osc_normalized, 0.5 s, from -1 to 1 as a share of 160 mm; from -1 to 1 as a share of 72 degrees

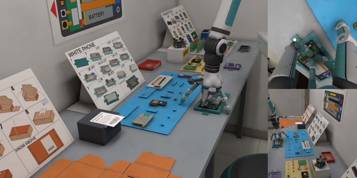R 418 221 17, 9 -1 -100, -33 -94 -3, 11, tips 0 -13 133, 95 -31 142, 8 11 133, -8 11 132, -95 -31 142. Base. Camera 519 1361 576, 16 -90 -39, -99 -15 -6

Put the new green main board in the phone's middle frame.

[0.006, -0.005, -0.017, 0.015, 0.037, -0.001, 1.00, 0.000, 0.000, 0.000, 0.000, 0.000, 0.000, 0.000, 0.000, 0.000, 0.000, 0.000, 0.000, 0.000, 0.000, 0.000, 0.000, 0.000, 0.000]
